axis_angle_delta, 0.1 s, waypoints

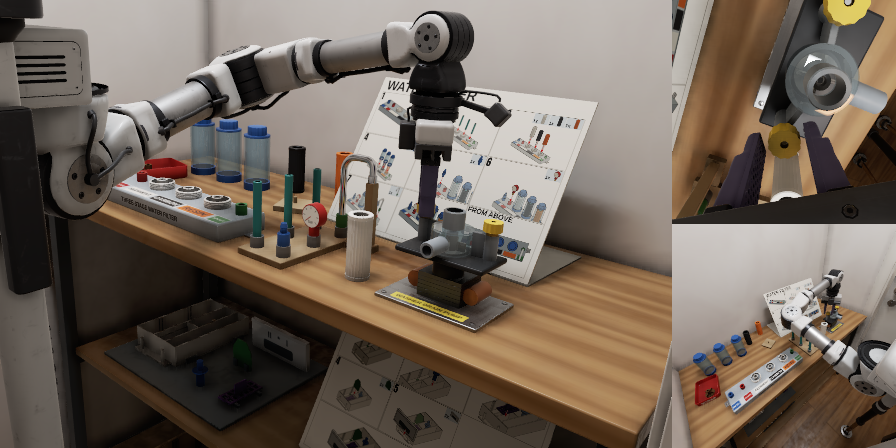R 610 -311 127, 0 0 -100, -82 -57 0, 34. Base. Camera -128 -758 365, 73 61 -31, 65 -76 5

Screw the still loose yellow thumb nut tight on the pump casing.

position: -0.1 0.0 0.1; rotation: 0.00 0.00 1.00 20.1
base: 0.1 0.1 0.0
